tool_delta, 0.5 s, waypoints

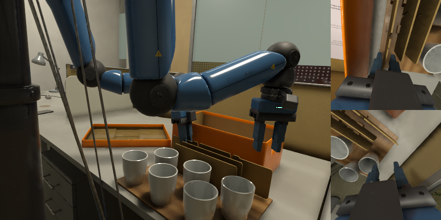R 274 194 513, 0 100 0, 100 0 4, 40. L 95 283 763, 15 98 -14, -70 0 -72, 21. Base. Camera 387, 1 21 98, 100 -5 0

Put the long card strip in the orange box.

R500500500 L500500500500500500479 B500500500
